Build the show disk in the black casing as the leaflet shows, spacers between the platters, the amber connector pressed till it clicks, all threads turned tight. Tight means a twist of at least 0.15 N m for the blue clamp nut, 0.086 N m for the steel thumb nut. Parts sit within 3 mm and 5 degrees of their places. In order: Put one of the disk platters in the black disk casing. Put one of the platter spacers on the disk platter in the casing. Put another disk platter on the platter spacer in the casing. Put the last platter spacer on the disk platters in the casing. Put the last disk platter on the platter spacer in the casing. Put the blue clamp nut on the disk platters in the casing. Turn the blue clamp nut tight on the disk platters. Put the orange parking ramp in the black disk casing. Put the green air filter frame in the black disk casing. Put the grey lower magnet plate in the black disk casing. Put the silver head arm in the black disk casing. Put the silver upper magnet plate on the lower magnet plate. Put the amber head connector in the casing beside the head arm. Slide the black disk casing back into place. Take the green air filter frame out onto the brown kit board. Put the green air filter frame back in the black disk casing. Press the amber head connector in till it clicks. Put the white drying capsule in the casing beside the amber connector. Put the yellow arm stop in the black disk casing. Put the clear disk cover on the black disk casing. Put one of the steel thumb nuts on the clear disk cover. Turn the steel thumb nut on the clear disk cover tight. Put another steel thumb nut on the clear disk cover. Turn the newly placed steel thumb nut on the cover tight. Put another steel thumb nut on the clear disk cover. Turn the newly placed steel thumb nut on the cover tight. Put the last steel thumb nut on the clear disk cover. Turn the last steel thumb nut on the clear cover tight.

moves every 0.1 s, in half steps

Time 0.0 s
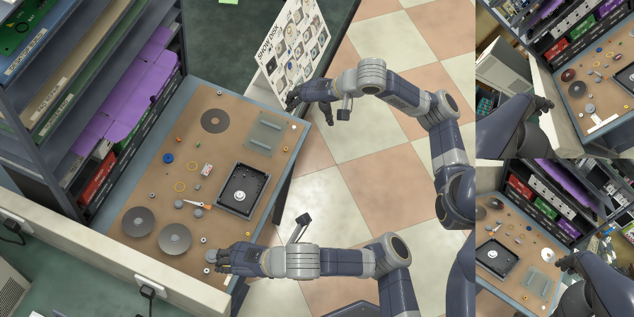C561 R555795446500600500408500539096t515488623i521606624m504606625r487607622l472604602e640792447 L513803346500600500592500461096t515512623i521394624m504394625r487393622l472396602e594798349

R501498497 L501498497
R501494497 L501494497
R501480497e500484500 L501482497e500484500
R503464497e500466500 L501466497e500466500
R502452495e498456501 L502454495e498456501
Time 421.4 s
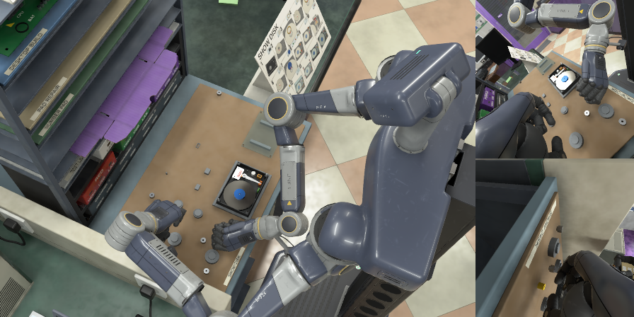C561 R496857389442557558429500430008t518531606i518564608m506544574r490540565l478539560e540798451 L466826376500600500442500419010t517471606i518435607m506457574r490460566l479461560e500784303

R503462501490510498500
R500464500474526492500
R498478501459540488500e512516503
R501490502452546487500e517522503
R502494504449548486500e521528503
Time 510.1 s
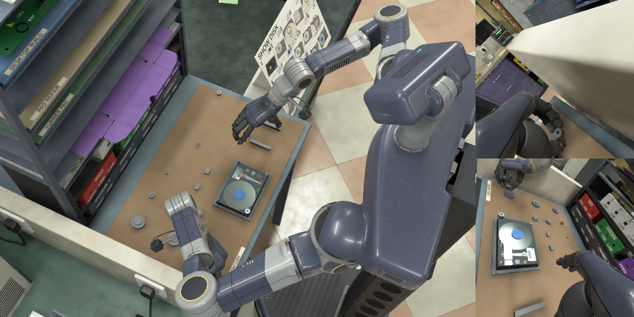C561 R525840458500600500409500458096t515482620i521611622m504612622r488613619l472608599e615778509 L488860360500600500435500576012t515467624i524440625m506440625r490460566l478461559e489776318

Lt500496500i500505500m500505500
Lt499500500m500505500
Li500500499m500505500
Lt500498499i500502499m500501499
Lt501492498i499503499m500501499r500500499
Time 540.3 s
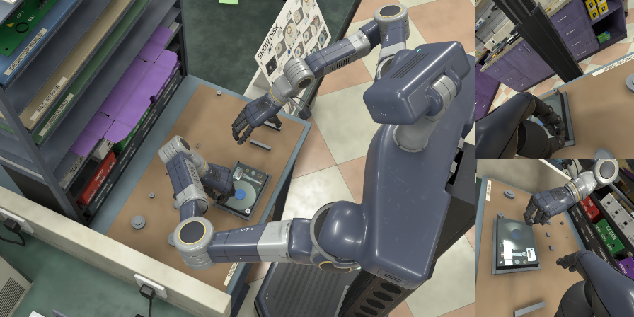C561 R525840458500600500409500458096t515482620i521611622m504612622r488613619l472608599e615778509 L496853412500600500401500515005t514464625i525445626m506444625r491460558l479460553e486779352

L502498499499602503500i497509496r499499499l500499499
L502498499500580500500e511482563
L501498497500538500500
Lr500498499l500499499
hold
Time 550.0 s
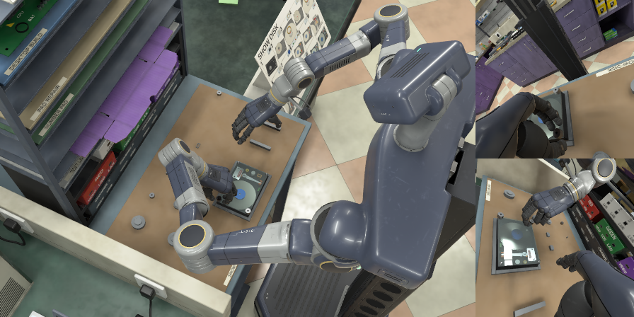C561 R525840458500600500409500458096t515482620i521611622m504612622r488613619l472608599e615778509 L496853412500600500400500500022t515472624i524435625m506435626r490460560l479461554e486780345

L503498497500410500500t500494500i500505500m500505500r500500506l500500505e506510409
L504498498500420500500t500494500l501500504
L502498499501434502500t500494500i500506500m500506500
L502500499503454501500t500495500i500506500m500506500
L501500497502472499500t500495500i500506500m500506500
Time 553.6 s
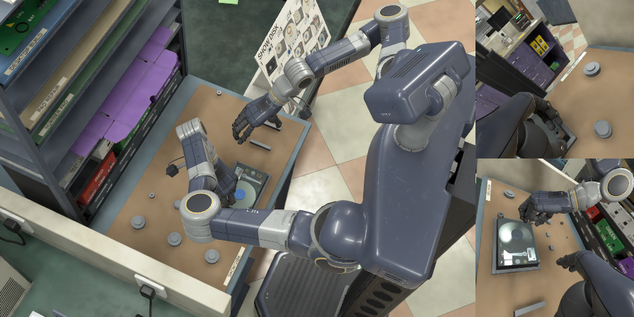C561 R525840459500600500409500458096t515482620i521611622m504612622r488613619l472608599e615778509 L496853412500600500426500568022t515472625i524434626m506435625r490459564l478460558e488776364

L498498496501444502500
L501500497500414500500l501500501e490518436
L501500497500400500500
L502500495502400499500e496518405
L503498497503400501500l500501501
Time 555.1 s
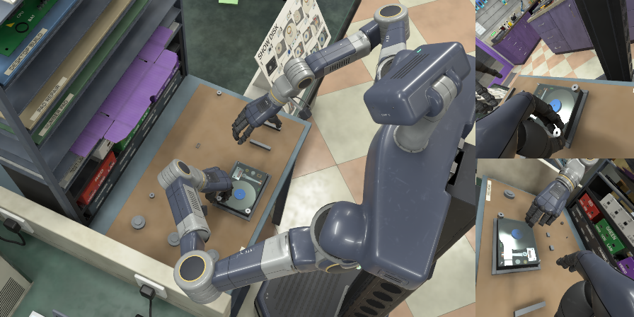C561 R525840458500600500409500458096t515482620i521611622m504612622r488613619l472608599e615778509 L496853412500600500410500456008t515465625i524443626m507442626r490459566l478461560e488782332

Lt500497499i499502499m500501499
Lt501489496i499504498m499504498r500500499l501500499
Lt502480493i498507497m499507496r500500497l501500497
Lt502483494
Lr500500497l501500497
L502498499500504500500r500500497l501499497
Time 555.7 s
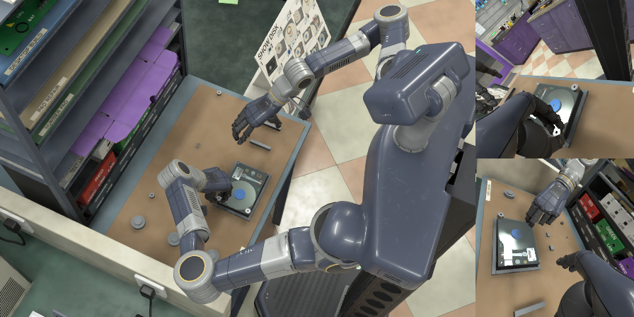C561 R525840458500600500409500458096t515482620i521611622m504612622r488613619l472608599e615778509 L495853412500600500410500456005t515463624i524444626m506443625r490460563l479461557e488782332

L502498499500510500500
L502498499500524500500i498508497r500500497l500500498
L504498498500542500500t501485495r500499497l500500498e493490547
L502498499500564500500
L502498499500582500500e496482586
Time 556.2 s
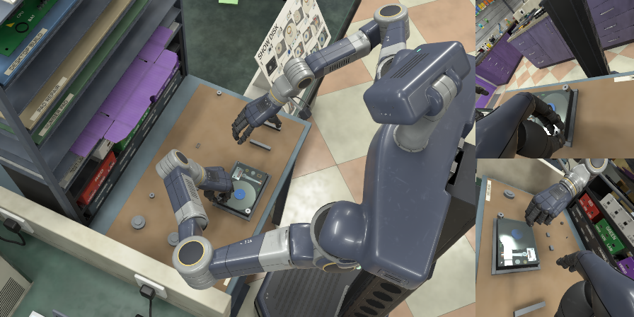C561 R525840458500600500409500458096t515482620i521611622m504612622r488613619l472608599e615778509 L495853412500600500401500488005t516463624i524444626m506443625r490459558l479460553e486781342

L504498498500590500500r500499498l500499498
L503498497498592501500
L501498497498592501500t497484494i498509496e511482581
L501498497500584500500t496482493i498510496r500499499l500499499
L502498495500552500500t498480492m500507496
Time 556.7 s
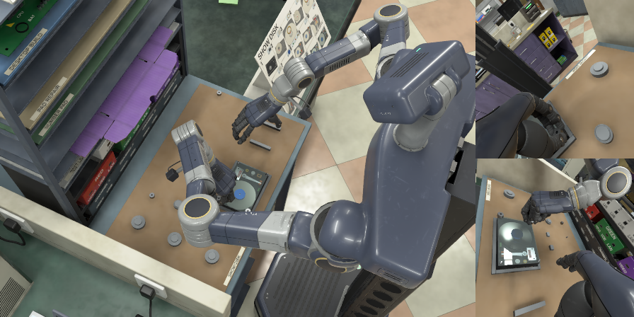C561 R525840459500600500409500458096t515482620i521611622m504612622r488613619l472608599e615778509 L496853412500600500425500566003t520462624i524444625m505444625r490458556l478459551e488776363

L502498495500518500500t497480492i497510496m500508496
Li498508497
hold
Lt497485495i499506498m500506497
Lt499495498i499502499m500502499
Lt500501500i499499500m500499500
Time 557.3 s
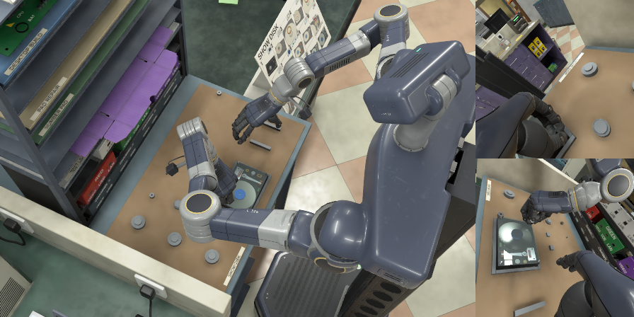C561 R525840459500600500409500458096t515482620i521611622m504612622r488613619l472608599e615778509 L496853412500600500430500572003t521463624i524445625m505444624r490457556l478459551e488776364

Lt500502500i500498500m500498500
L501498497t499503500i500497500m500496500
Lt499503500i500496500m500496500
Lt496507499i500492500m500492500r500500503l500500503
Lt495506500m501495501r500501504l500501503
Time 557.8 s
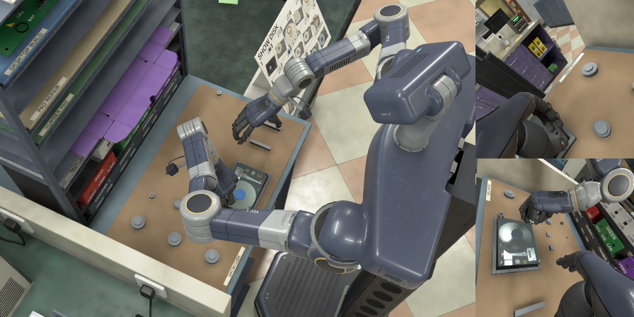C561 R525840459500600500409500458096t515482620i521611622m504612622r488613619l472608599e615778509 L496853412500600500430500572016t519469624i524438625m505437624r490458558l478459552e488776364

Li500495500m501496501r500502507l501502506
Lr500501504l500501504
Lt499500500r499500504l500500503
L501498497500490500500t499500500r500500502l500500502e499496498
L501500497500474500500r500500502e497498488
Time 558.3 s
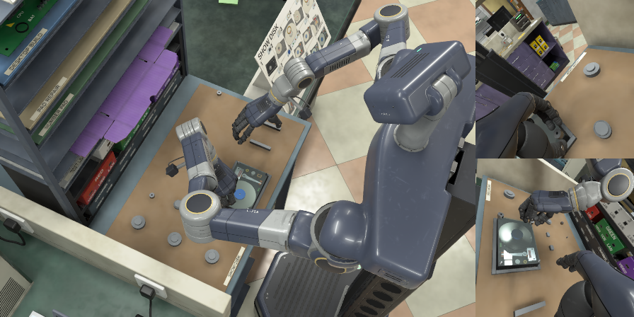C561 R525840459500600500409500458096t515482620i521611622m504612622r488613619l472608599e615778509 L496853412500600500428500570022t516472624i524435625m506435625r490459564l478460557e488776364

L501500497501444502500r500500502
L501500497501414502500r500500502l501500501
L500498496502400499500r500501501e490520416
L502500495502398499500
L503500497501400502500l500501501e502516400
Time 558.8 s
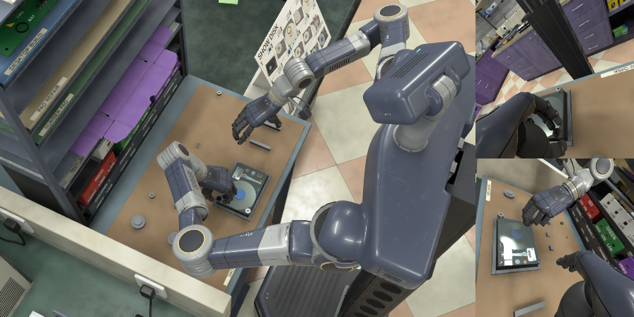C561 R525840458500600500409500458096t515482620i521611622m504612622r488613619l472608599e615778509 L495854412499600499400499490022t515472624i524435625m506435625r490460566l479460559e486780345

L502498499500406500500
L502498499502442499500
L502498499502480499500
hold
Lt500495500i500503500m500504500
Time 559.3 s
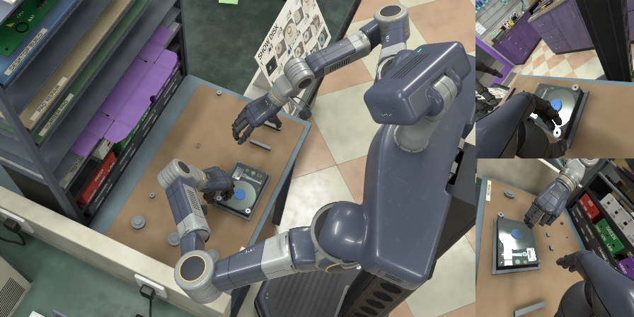C561 R525840458500600500409500458096t515482620i521611622m504612622r488613619l472608599e615778509 L495853412500600500410500456022t515472624i524435625m506435625r490460566l479461560e488782332

Li500504500m500505500
Lt500495500i500504500m500505500
Lt500495500i500504500m500505500
Lt500495500i500504500m500505500
Lt500495500i500504500m500506500
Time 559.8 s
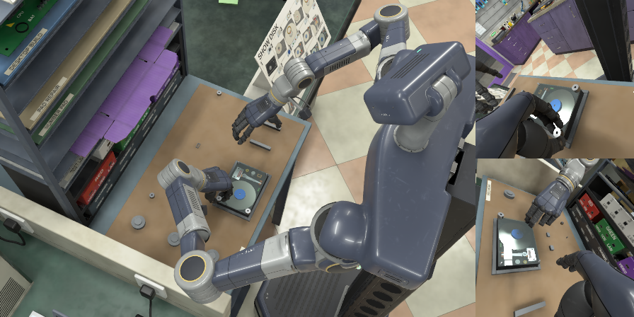C561 R525840458500600500409500458096t515482620i521611622m504612622r488613619l472608599e615778509 L496853412500600500410500456010t515466625i524441625m506441626r490460566l479461560e488782332

Lt500500499i500505500m500500499
Lt500497499i500501500m500502499
Lt500489496i499503498m500506497r500500499l500499499
L501500497t501482494i498506497m499509496r500500497l501500497
hold
L501498497500504500500r500500497l501499497
L504498498500510500500t500485495r500500497l501499497
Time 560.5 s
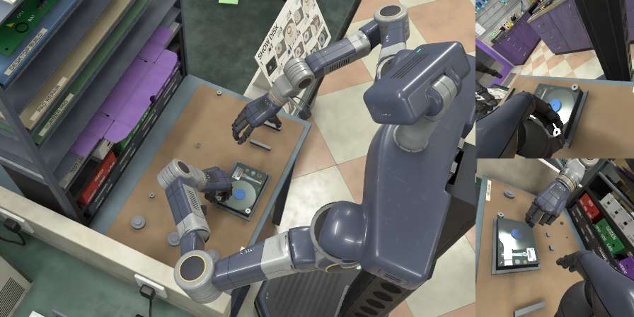C561 R525840458500600500409500458096t515482620i521611622m504612622r488613619l472608599e615778509 L495853412500600500410500457006t516463624i523442625m505443625r490460563l479461557e488782332

L502498499500526500500i499507498r500500497e494490529
L502498499500542500500r500500497l500500498
L504498498500564500500
L504498498500582500500r500499497l500500498e496484586
L504498498500590500500t499484495l500499498
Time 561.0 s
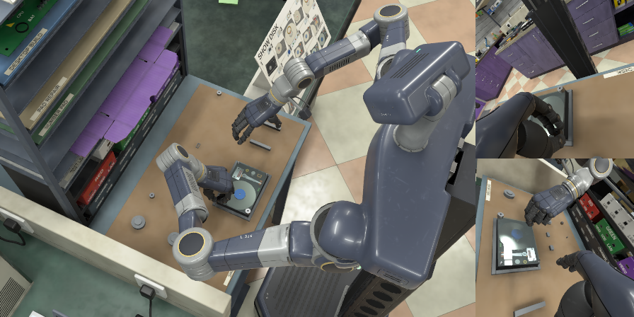C561 R525840458500600500409500458096t515482620i521611622m504612622r488613619l472608599e615778509 L495853412500600500400500504005t517463624i524443625m505444625r490460559l479460553e486780347

L503498497500592500500t499483494i498507497m500508497e505480588
L503498497500592500500t497482493i498509496r499499499l500499499
L502498495498586501500t495480492i498511495r499499499l500499499
L502498495498552501500t493481492
L500498496500518500500m501503498r500499499e503490516
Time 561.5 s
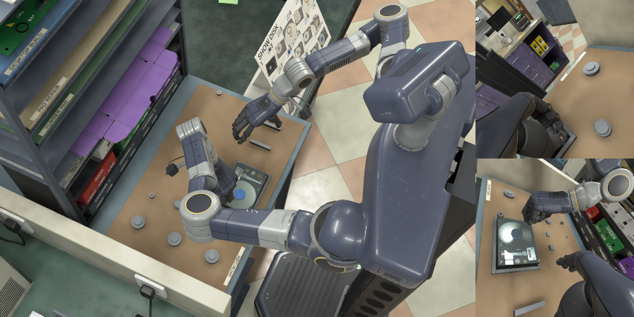C561 R525840459500600500409500458096t515482620i521611622m504612622r488613619l472608599e615778509 L496853412500600500430500571001t522461624i524442625m505448624r490459557l478459551e488776364

Lt490482492i498511496r500498499
L501498493
L501498493t489483493
Lt495488496i498509497m500503499
Lt497496498i499503499m500501499
Lt500501500i500499500m500499500r500501500
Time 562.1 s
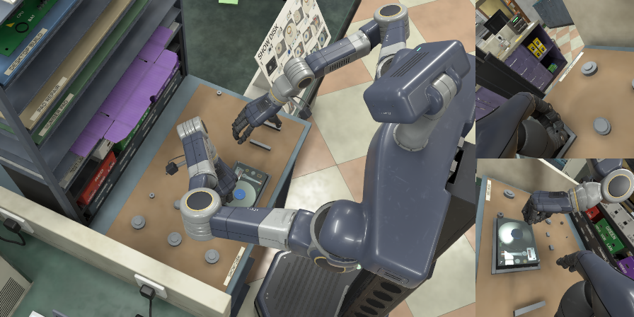C561 R525840459500600500409500458096t515482620i521611622m504612622r488613619l472608599e615778509 L496853412501600500431500572001t522461624i524442625m505448624r490457556l478458551e488775365

Lt500502500i500498500m500497500
Lt499503500i500497500m500495500
Lt499504500i500496500m500494501
Lt495509500i500492500m501486501r500501504l500500503
Lt493508500i500495500m501486501l500501503
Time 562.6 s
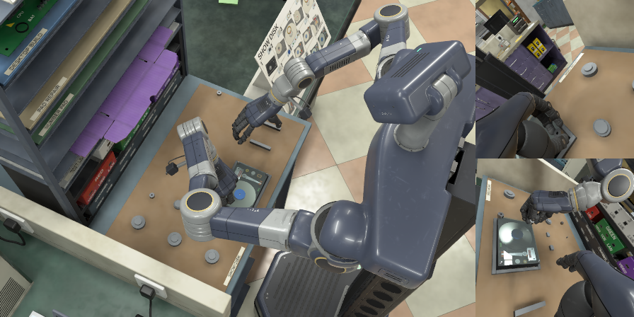C561 R525840458500600500409500458096t515482620i521611622m504612622r488613619l472608599e615778509 L496853412500600500431501572014t522467624i524436625m505441625r490458557l478458552e488775364

Lm501492500r500501507l501502506
Lt497502500m501499500r500501505l500501503
L502498499t499500500r500501505l500500503
L501494497t499500500r500500502l500500502
L501488497r500500502
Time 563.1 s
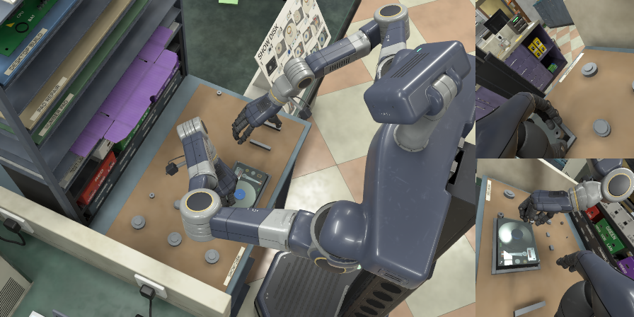C561 R525840459500600500409500458096t515482620i521611622m504612622r488613619l472608599e615778509 L496853412500600500431500572024t516473624i524434625m507434625r490460565l478460557e488775364

L501482497
L501478497l500500501
L501478497
L501480497
L501486497l501501501
